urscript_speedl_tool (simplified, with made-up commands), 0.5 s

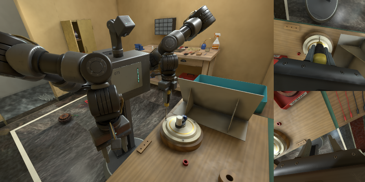R -97 387 288, 0 100 -1, -82 0 -57, 56. L 139 402 620, 0 100 0, 70 0 71, 29. Base. Camera 634, -3 48 88, 100 7 0

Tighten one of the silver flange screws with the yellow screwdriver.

right: speedl(in_tool([0.000, 0.000, 0.000, 0.00, 0.00, 0.00]), a=5)
right: rq_move(126)
left: speedl(in_tool([0.001, 0.003, -0.001, 0.00, 0.00, -2.19]), a=5)
left: rq_move(255)
set_base([0.000, 0.000, 0.000])
